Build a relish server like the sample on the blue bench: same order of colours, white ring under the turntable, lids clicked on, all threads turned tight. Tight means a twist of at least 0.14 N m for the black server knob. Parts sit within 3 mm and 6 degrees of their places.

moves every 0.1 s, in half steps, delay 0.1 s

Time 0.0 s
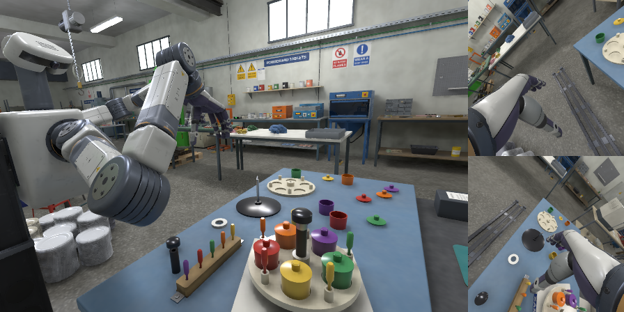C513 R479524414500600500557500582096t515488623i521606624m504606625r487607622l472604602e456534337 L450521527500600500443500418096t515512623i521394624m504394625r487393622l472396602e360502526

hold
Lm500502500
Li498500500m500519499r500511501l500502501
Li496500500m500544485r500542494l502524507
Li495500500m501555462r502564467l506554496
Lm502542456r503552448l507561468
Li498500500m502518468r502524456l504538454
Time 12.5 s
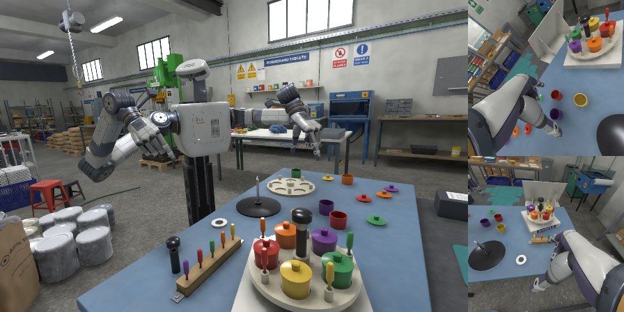C513 R449538426539588527551504414072t515488623i516605624m506544575r490540567l479539559e365552458 L558545439500600500452500588072t515512623i515394624m506456575r490460567l479461559e579522534

R573506515497496511500e537468464
R568504515497496511500e539464465
R563506517494496511500e537462469
R556508515493498513500e530458474
R552508514491498514500e529454475
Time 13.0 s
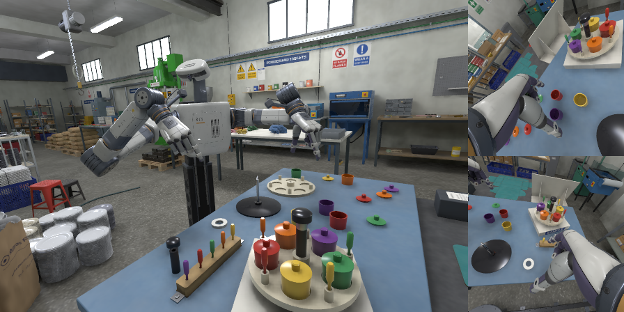C513 R465540429529592526554507416072t515488623i516605624m506544575r490540567l479539559e374545451 L558545439500600500452500588072t515512623i515394624m506456575r490460567l479461559e579522534

R544508511491500514500e529454478
R538506510490500513500e531456481
R532506508488502514500e526456483
R527508505488502514500e523454486
R523508503489502511500e516456490
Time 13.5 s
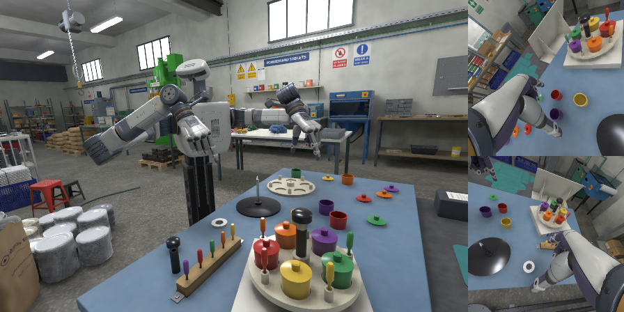C513 R476542432517597518553507416072t515488623i516605624m506544575r490540567l479539559e381533445 L558545439500600500452500588072t515512623i515394624m506456575r490460567l479461559e579522534

R517508500490502510500e516458493
R514506497490504510500e516464493
R510504496490504510500e516464493
R507504496490504510500e513468496
R506502494491502508500
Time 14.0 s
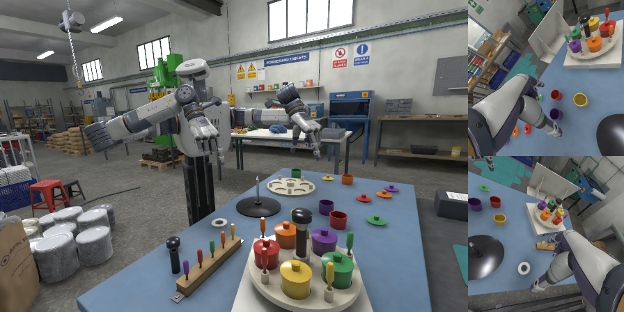C513 R480544431507599508550504414072t515488623i516605624m506544575r490540567l479539559e386523443 L558545439500600500452500588072t515512623i515394624m506456575r490460567l479461559e579522534

R504504496493502507500e507474499
R501504496493502504500
R501500496493502504500e501474501
R500502497496502504500
R500500497497502503500
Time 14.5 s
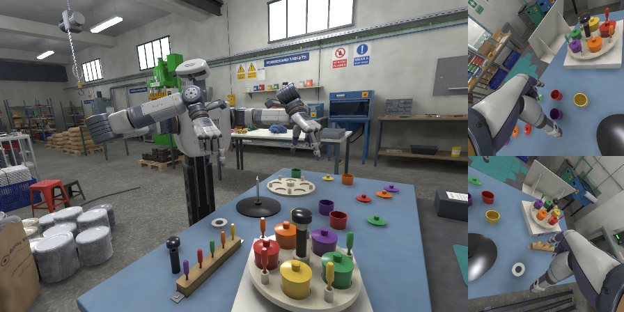C513 R481545430501600501548501413072t515488623i516605624m506544575r490540567l479539559e388516443 L558545439500600500452500588072t515512623i515394624m506456575r490460567l479461559e579522534

R501500499
hold
hold
R500530500504500493500t500502501i500498501
R499564499507500485500t500512501i500489501
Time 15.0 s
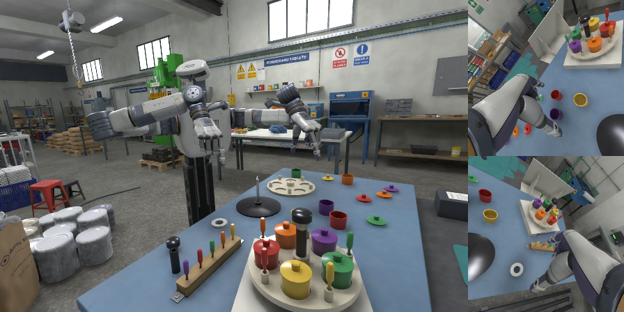C513 R481545429500600500548500412072t515488623i516605624m506544575r490540567l479539559e388515443 L558545439500600500452500588072t515512623i515394624m506456575r490460567l479461559e579522534

R496592499510500479500e453552512 Le501500499
R494606497513500476500t500513501i499488501
R494612497515500475500i499494500
R496616499515500472500t500500499i500497500
R496614499515500472500t500505501i501487500m500500498r500501498l500501499
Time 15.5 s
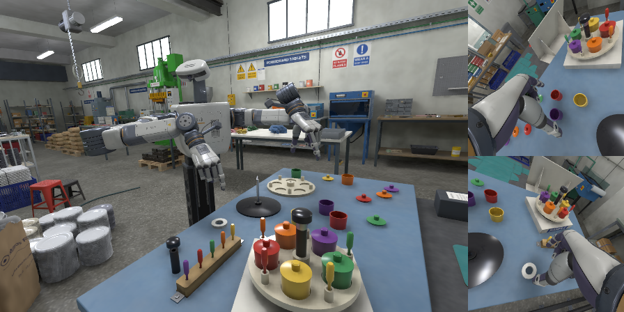C513 R481571429520597511548500412049t515503625i515590625m506544575r490540567l479539559e375533447 L558545439500600500452500588072t515512623i515394624m506456575r490460567l479461559e579522534

R496610499513500473500t500501500i500499500m500499500r500500499l500501500e463550528
R496588499509502480500t500512500i500489500m500500499r500500498l500500499e476536521
R499560499507502487500t500499499i500506500m500500501r500500501l500500501e487524513
R499538499i500505500
R500518497500500497500r500500501
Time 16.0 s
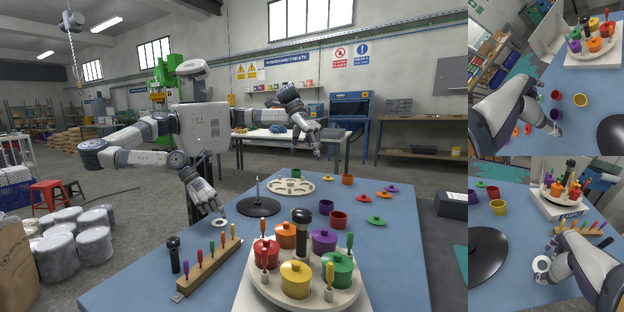C513 R481593429536591520548500412038t515510625i515582626m506544574r490540565l479539559e369541452 L558545439500600500452500588072t515512623i515394624m506456575r490460567l479461559e579522534

R500506500
hold
R500500500
hold
R500502500
R497504500
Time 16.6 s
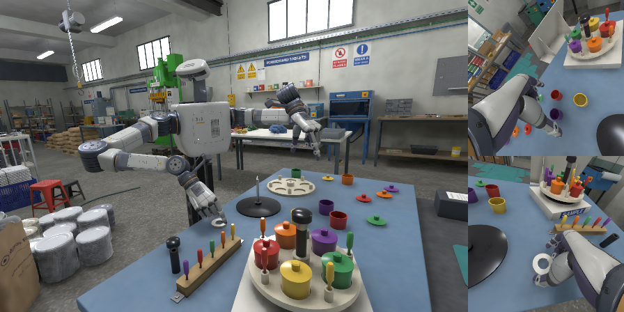C513 R481595429537591520548500412047t515504624i515589626m506544574r490540566l478539560e369542452 L558545439500600500452500588072t515512623i515394624m506456575r490460567l479461559e579522534

R496508499
R497510500
R500510500
R500510500
R500510500
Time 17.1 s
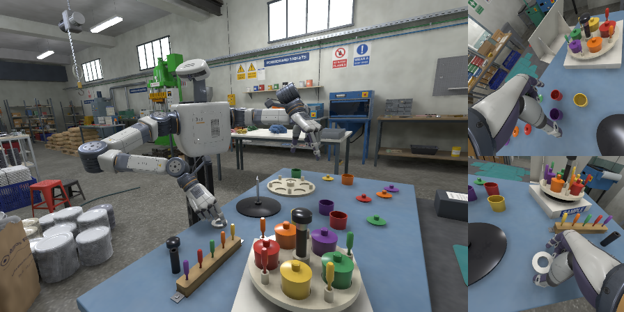C513 R481597429537591520548500412047t515504624i515589626m506544574r490540566l478539560e369543453 L558545439500600500452500588072t515512623i515394624m506456575r490460567l479461559e579522534

R500510500
R500510500
R500510500
R500510500
R500510500
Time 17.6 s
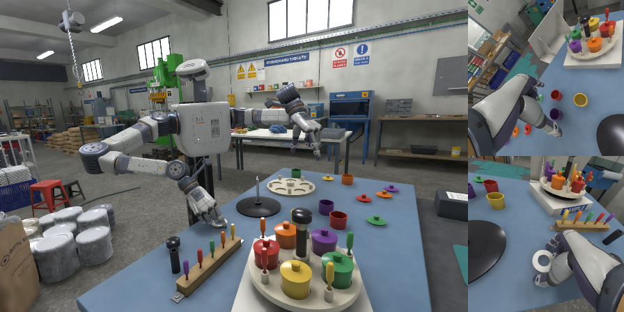C513 R481600429537591520548500412047t515504624i515589626m506544574r490540566l478539560e369544453 L558545439500600500452500588072t515512623i515394624m506456575r490460567l479461559e579522534

R500510500
R500500500
Rt499501500
hold
hold
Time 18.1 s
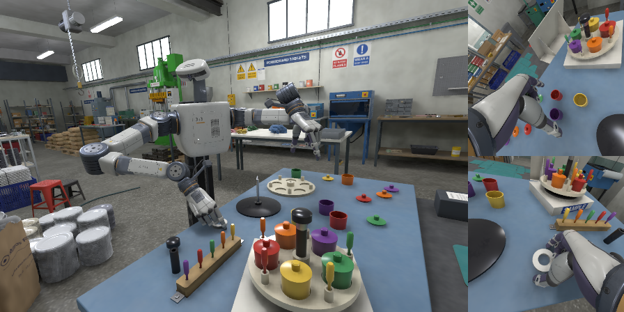C513 R481601429537591520548500412048t516504624i515589626m506544574r490540566l478539560e369545453 L558545439500600500452500588072t515512623i515394624m506456575r490460567l479461559e579522534

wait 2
Rt500501500
Rt500505500i500496500
R500498500
Rt500505500i500496500
Rt500504500i500496500
Rt500504500i500496500
Rt500504500i500496500
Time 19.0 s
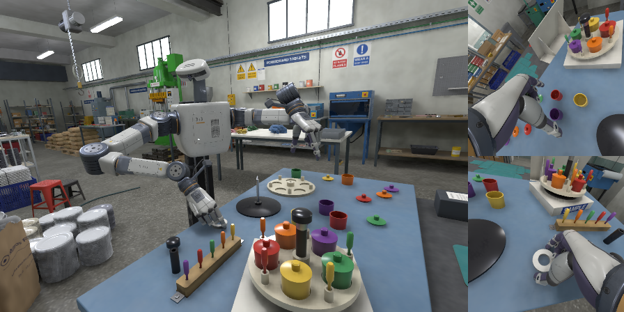C513 R481601429537591520548500412040t515509624i515585626m506544574r490540566l478539560e369545453 L558545439500600500452500588072t515512623i515394624m506456575r490460567l479461559e579522534

Rt500504500i500495500
Rt500503500
Rt500501500i500498500
Rt500507499i500493499m500500498r500500498l500500499
Rt500512499i501488499m500500497r500500497l501500497
Rt500514498i501486498m500500497
Rt501516498i502485498m500500497r500500497
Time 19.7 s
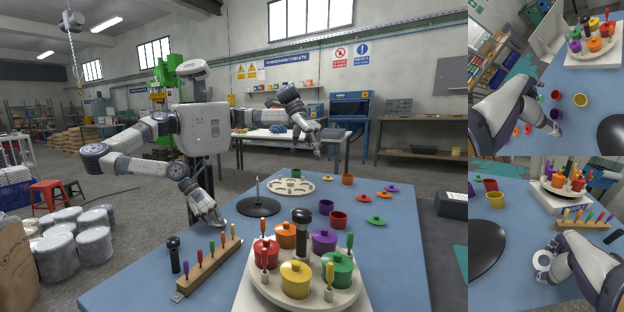C513 R481600429537591520548500412033t515513624i515579625m506544572r490540564l479539558e369545453 L558545439500600500452500588072t515512623i515394624m506456575r490460567l479461559e579522534

R500496500m500500497r500500497l501500498
R500478500m500500497l501500498
R504456501i501485498m500500497r500500497l500500498
R514430512m500500497l500500498
R529414524
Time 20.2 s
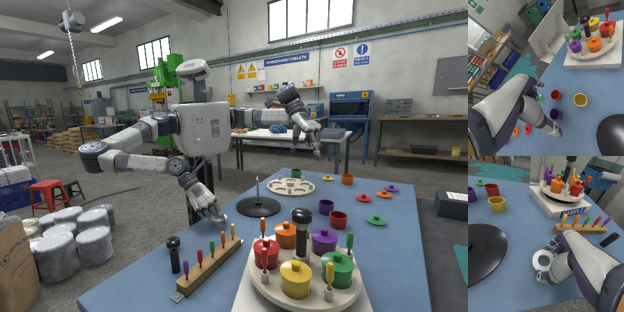C513 R482592430537591520547500412033t515514624i515579625m506544567r490540560l479540554e369542452 L558545439500600500452500588072t515512623i515394624m506456575r490460567l479461559e579522534

R545412537m501500497r500501497l500501498
R557420548e556478471
R567430555e570480469
R571440559m500501498r500501499l500501499e580486470
R573448561e588486473
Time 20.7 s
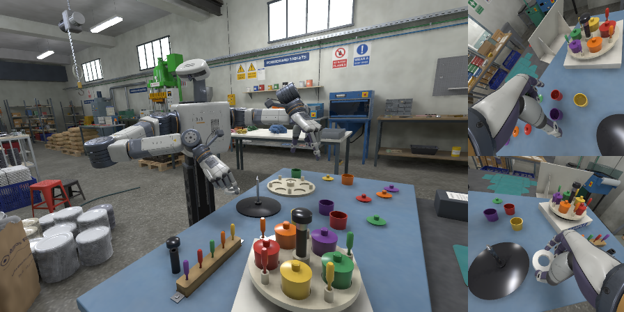C513 R495573441537591520547500412033t515514624i515579625m507544564r490541557l479541552e380537446 L558545439500600500452500588072t515512623i515394624m506456575r490460567l479461559e579522534

R577452562
R577458562r499501499l500501499
R573464561
R556484546
R536504529
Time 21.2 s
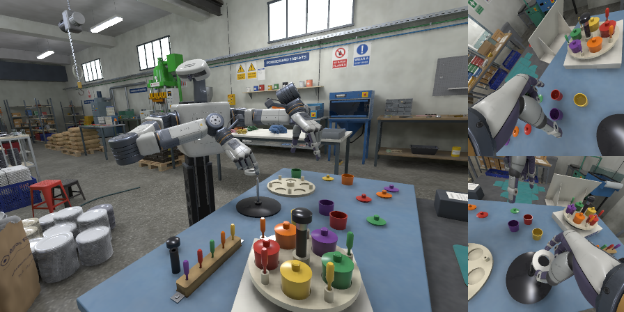C513 R514562457537591520548500412033t515514624i515579625m507545563r490542556l478542551e405535441 L558545439500600500452500588072t515512623i515394624m506456575r490460567l479461559e579522534

R517514514
R504514504
hold
hold
hold
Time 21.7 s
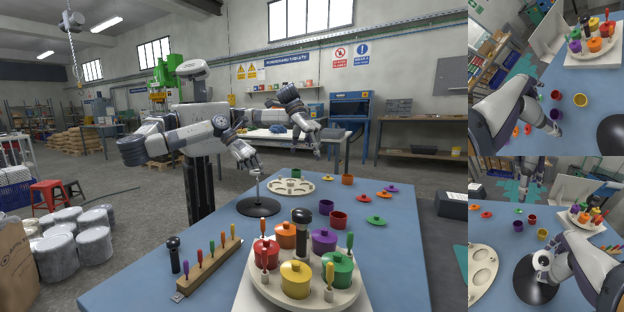C513 R518565459537591520547500412033t515514624i515579625m507545563r490542556l478542551e411536442 L558545439500600500452500588072t515512623i515394624m506456575r490460567l479461559e579522534

R501524499501500501500e499506501
R503550497504500501500e500522506
R503570497e496532507
R501578499
R500580500500500500500
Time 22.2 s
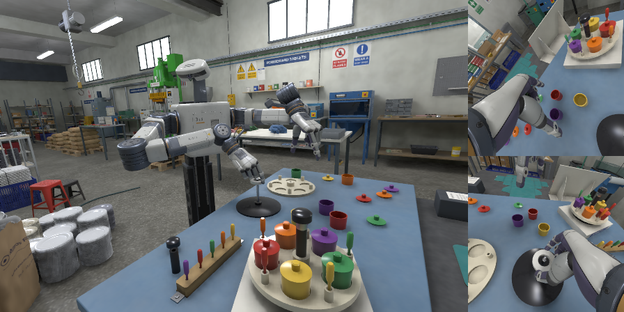C513 R518576459537591522548502412033t515514624i515579625m507545563r490542556l478542551e410540442 L558545439500600500452500588072t515512623i515394624m506456575r490460567l479461559e579522534

R499576501
R499558501
R500542500
R500524500
R500514500
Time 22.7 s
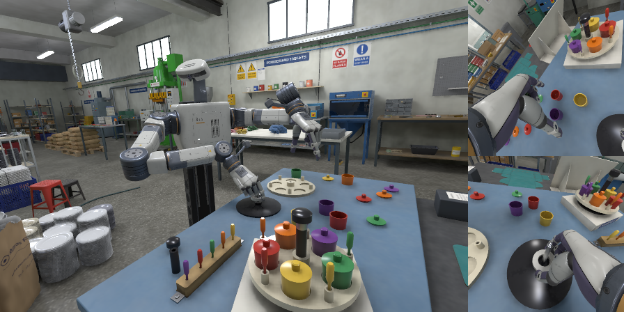C513 R518592459536591522548502412033t515514624i515579625m507545563r490542556l478542551e409550445 L558545439500600500452500588072t515512623i515394624m506456575r490460567l479461559e579522534

hold
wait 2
R500502500
R500506500
R501510501
R501510501
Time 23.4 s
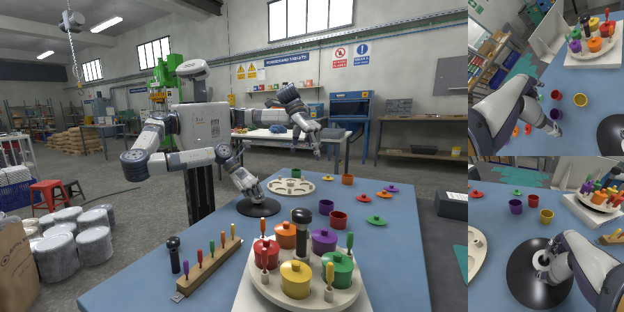C513 R518593459536591522548502412033t515514624i515579625m507545563r490542556l478542551e409551446 L558545439500600500452500588072t515512623i515394624m506456575r490460567l479461559e579522534

R500510500e501496499
R500508500501500501500e501496499
R500508500e500500500
R500510500
R500508500
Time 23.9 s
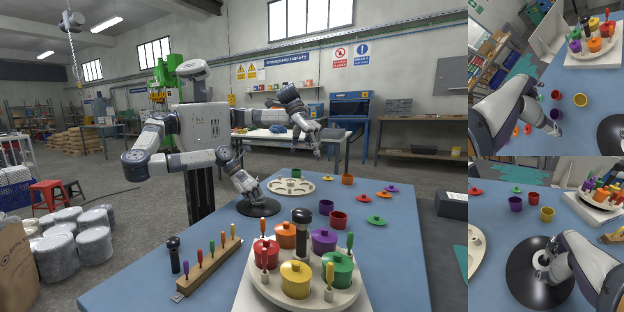C513 R518596459536591522548503412033t515514624i515579625m507545563r490542556l478542551e409551446 L558545439500600500452500588072t515512623i515394624m506456575r490460567l479461559e579522534

hold
hold
Rt501508499i500492499 L502514525499508504500t500489501i500511501
R500500500t500499500i500499500 L505530551497516508500
Rt500498500i500502500 L510542577494524511500t500486501i500514501
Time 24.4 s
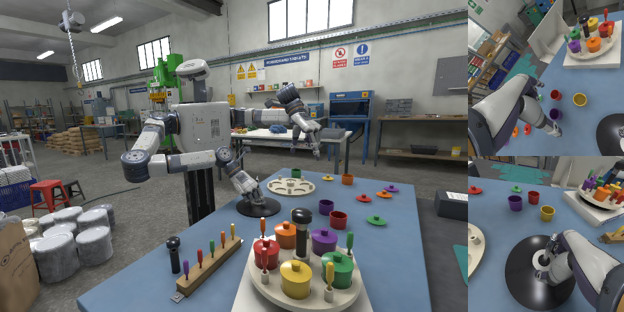C513 R518597459536591522548503412033t515514624i515579625m507545563r490542556l478542551e409552446 L558546441499600500454500589068t515510624i515397625m506456575r490460567l479461559e580523536

Rt500496500i500504500 L511548589493528515500t500488500i500513500
Rt500491500i500510500m500499503r500499502l500499501 L510554596495530518500t500489500i500507500
R500494500m500499507l501498504 L508556598495532518500t500494500i500505500
R499470499497500503500t500495500m500498507r500499506l500499503 L508554595495532518500t500496500i500504500
R496442499494500506500m500500506l501498505 L508554595498532518500t500488499i500515499m500500497r500500498l500499499
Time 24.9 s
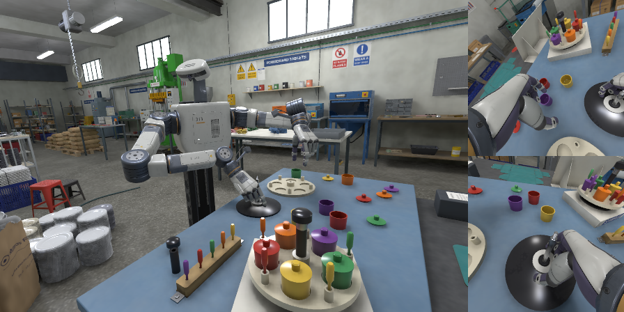C513 R518596459536591522548503412046t515505624i515588626m507544566r490541558l478541552e409552446 L560559463486599497478500597041t515491624i516415625m506456575r490460567l479461559e589533564

R483418494493500510500i500499500m499500505l500500503 L508554595500532520500t500495500i500506500m500500499r500500499l500499500e503496615
R466406485491500517500i500499500r500500502l500500503e497428480 L510554593500532520500t500502500i500497500l500500501
R449406477490500518500r500500502l500500502e482422481 L510554593501532518500m500500501r500500501
R438412471488498520500m500500501 L510556593501532518500
R430424468488498520500r500500502 L509558586503530517500
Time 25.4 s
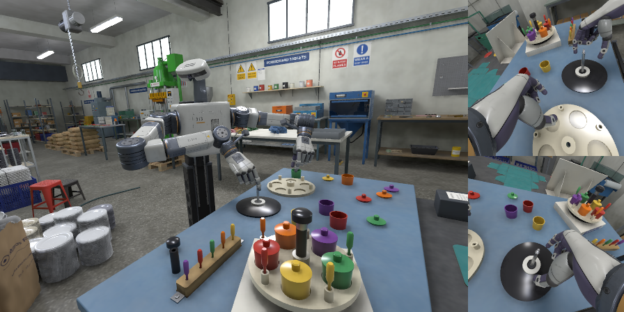C513 R511576456527595516547501412047t515504624i515589625m506543574r490540563l478540558e408537442 L561573489470595502507500600036t515488624i515419625m506456574r490460566l479461560e590533593

R426428466490500518500r500500502l501500501 L507558576503528517500
R421430465490500518500 L506554555504522513500
R421430465488500520500 L505544531503514509500
R424434465488500520500l500499501e452444508 L501528513
R430438468490500518500 L499516504
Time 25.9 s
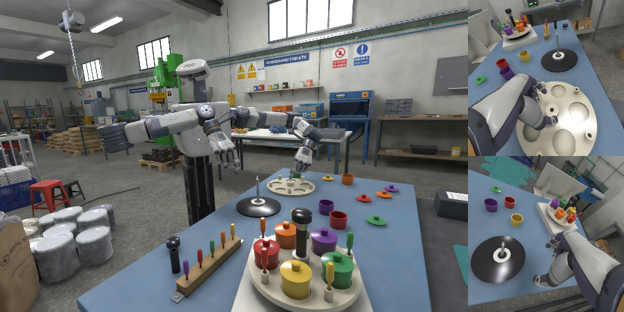C513 R491557447511599506547500412047t515504624i515589625m506543574r490540566l479540559e395523441 L563587506459591511528500596038t515490624i515417625m506456574r490460566l479461560e587532604

R444450474494500514500 L500506500
R461466482497500508500
R478482488499500504500
R489490494
hold
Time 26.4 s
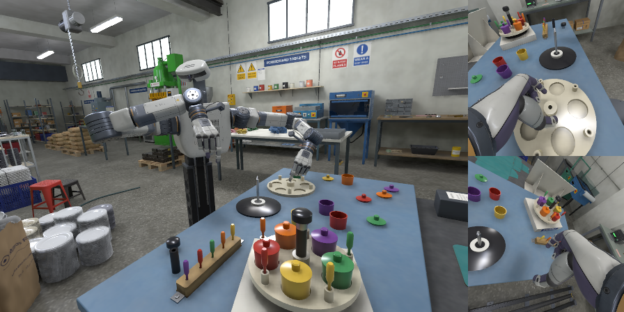C513 R478545441501600500548500412047t515504624i515589625m506543574r490540566l478539560e386515443 L562589507459590512528500596038t515490624i515417625m506456574r490460566l479461560e587533604

hold
R500500500
hold
L500502500t500494500i500505500
L499514501
L497528503t500494500i500505500
L497534503t500496500i500505500
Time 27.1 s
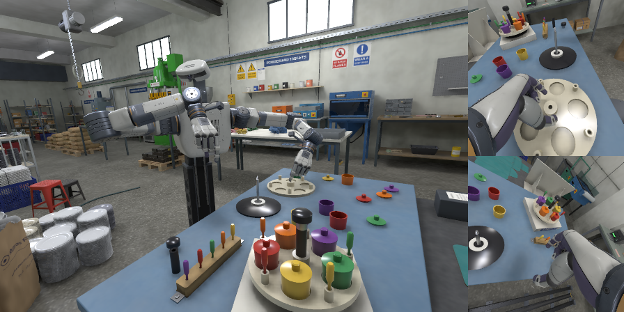C513 R477545441500600500548500412047t515504624i515589625m506543574r490540566l478539560e386515443 L562590507459591512528500596032t515486624i515421625m506456574r490460566l479461560e587533603

L500530500t500497500i500505500
L500522500t500497500
L500514500t500496500i500504500
L500506500t500496500i500504500
Lt500496500
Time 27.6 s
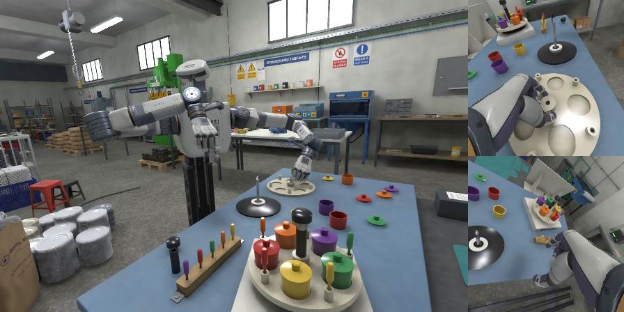C513 R477545441500600500548500412047t515504624i515589625m506543574r490540566l478539560e386515443 L562597507459590512528500596024t515481624i516427625m506456574r490460566l479461560e587535603

Lt500496500i500504500
Lt500496500i500499500
Lt500494499i500506499r500500499l500500499
Lt501481495i502519495m500500498r500500497l500500498
Lt503470490i504531489m500500497l501500497
Lt503467487i505533486m500500497r500500497
Lt503466487i505534486m500500497r500500497l501499497
L500496500m500500497r500500497
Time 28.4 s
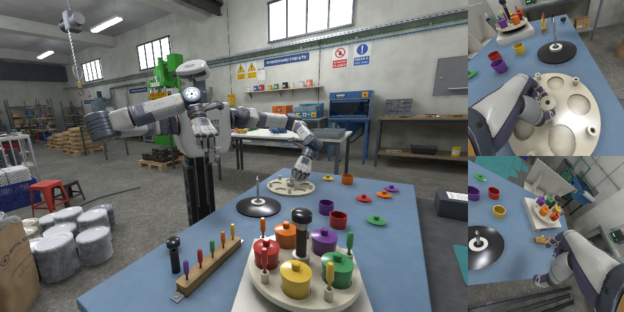C513 R477545441500600500548500412047t515504624i515589625m506543574r490540566l478539560e386515443 L562597507459591512528500596017t515475624i515431625m506456571r490460563l479461557e587535603

L499480499m500500497r500500497l501500498
L497456497m500500497r500500497l500500498
L490424490
L483400480t508466487m500500497r500499497l500500498
L471396467e507490476
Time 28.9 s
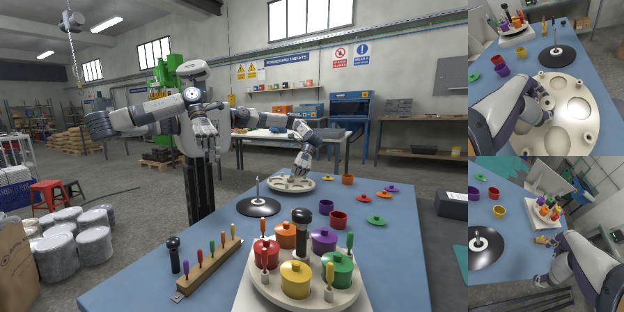C513 R477545441500600500548500412047t515504624i515589625m506543574r490540566l478539560e386515443 L561589506459591512528500596016t511475624i517431625m506456567r490460559l479460554e587533603

L460406456m500500497l500499498e511496456
L449420444e512506438
L443430435m500499498r500499499e512512427
L437438430
L435448427
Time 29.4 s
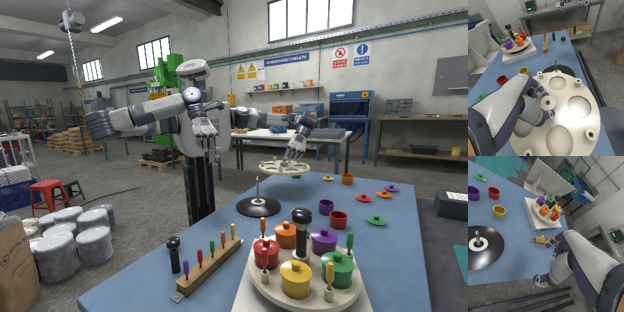C513 R477545441500600500548500412047t515504624i515589625m506543574r490540566l478539560e386515443 L550567494459591512528500596017t514475624i517431625m506456563r490459557l478459552e590533591

L430456425t507465486r499499499l500499499
L429462424
L430468423
L430474423e482494398
L433488428e477494408
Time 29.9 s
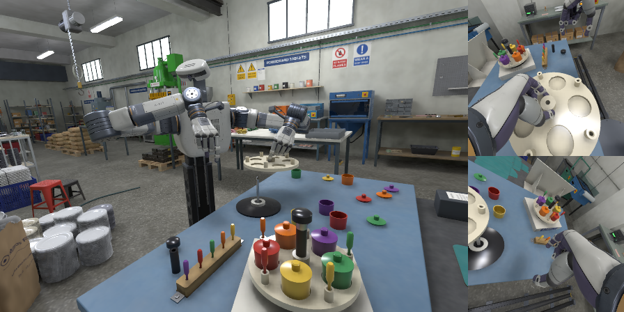C513 R477545441500600500548500412047t515504624i515589625m506543574r490540566l478539560e386515443 L532556474459590512528500596017t515475624i517431625m506455562r490458556l478458551e589536564

L437502435e474502419
L457518455t507466487r500499500e480510447
L479524476e489512477
L494520491e497510497
L497512500
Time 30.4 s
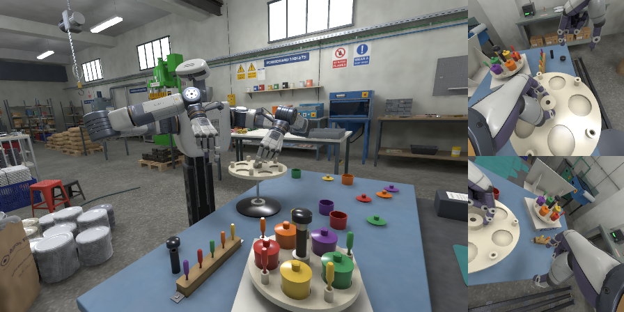C513 R477545441500600500548500412047t515504624i515589625m506543574r490540566l478539560e386515443 L519559459459590513528499596017t516475624i517431625m506455562r490457556l478458551e584537547

hold
hold
hold
L501496501
hold
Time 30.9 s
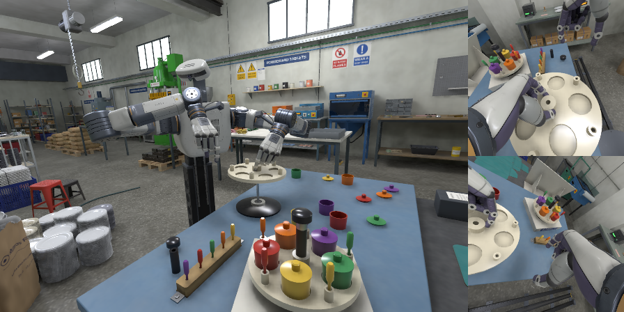C513 R477545441500600500548500412047t515504624i515589625m506543574r490540566l478539560e386515443 L519561459459590512528500596017t517475624i517431625m506455562r490457556l478458551e584538547

hold
hold
hold
hold
L501498501500500497500
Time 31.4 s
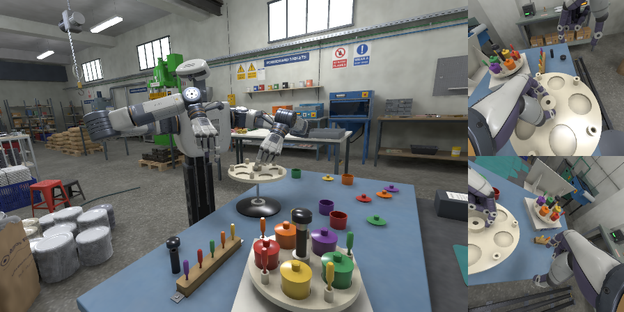C513 R477545441500600500548500412047t515504624i515589625m506543574r490540566l478539560e386515443 L519561459459590512528500596017t517475624i517431625m506455562r490457556l478458551e584538547

L501502501
L500506503499500496500
L499508501
L500506500
L500506500
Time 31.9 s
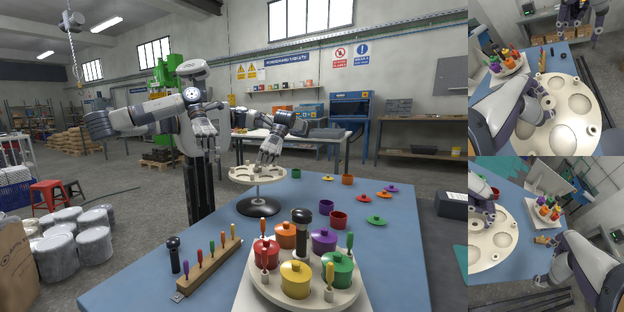C513 R477545441500600500548500412047t515504624i515589625m506543574r490540566l478539560e386515443 L519563459462592512528500596017t517475624i517431625m506455562r490457556l478458551e584538547

L500508500
L501508501
L501506501
L499506501
L499508501
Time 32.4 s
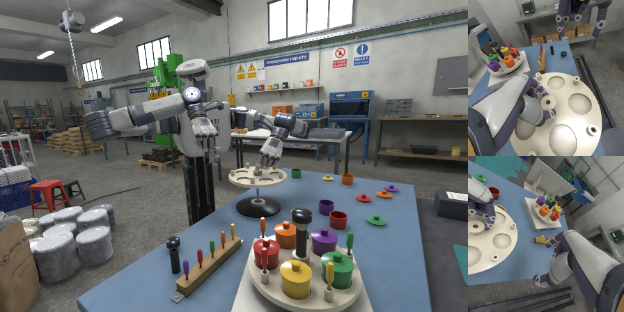C513 R477545441500600500548500412047t515504624i515589625m506543574r490540566l478539560e386515443 L519566459461592512528500596017t517475624i517431625m506455562r490457556l478458551e584540548

L500508500
L500506500
L500506500
L499504501
hold
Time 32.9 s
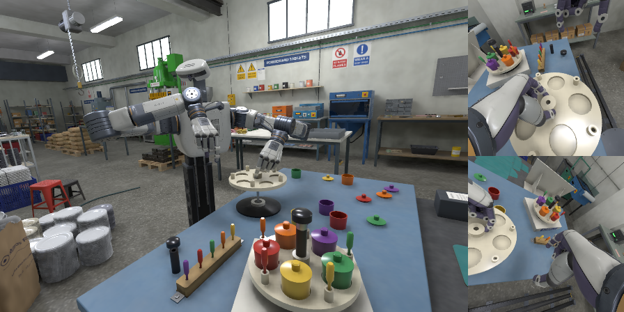C513 R477545441500600500548500412047t515504624i515589625m506543574r490540566l478539560e386515443 L519568459461592512528500596017t517475624i517431625m506455562r490457556l478458551e583541548

hold
hold
L501506501t502465487
L501522501
L500540500
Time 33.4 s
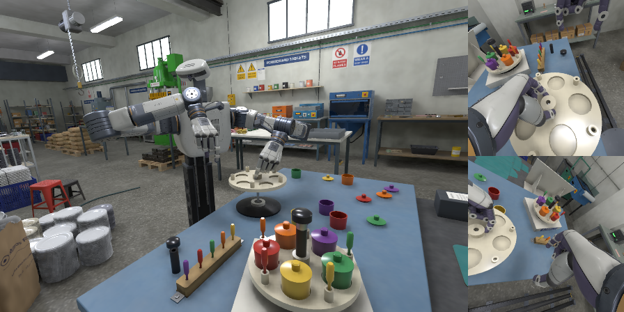C513 R477545441500600500548500412047t515504624i515589625m506543574r490540566l478539560e386515443 L519570459461592511528500596017t516475624i517431625m506455562r490457556l478458551e583542549

R500500500 L500548500
L501554501
L501554501
L500550500
L500540500
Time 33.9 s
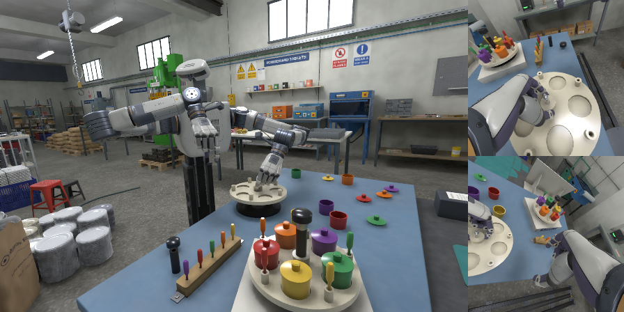C513 R477545441500600500548500412047t515504624i515589625m506543574r490540566l478539560e386515443 L519583460461591512528500596017t514475624i517431625m506455562r490457556l478458551e582548550

L500530500
L500516500501500501500
L500504500
hold
L501498501
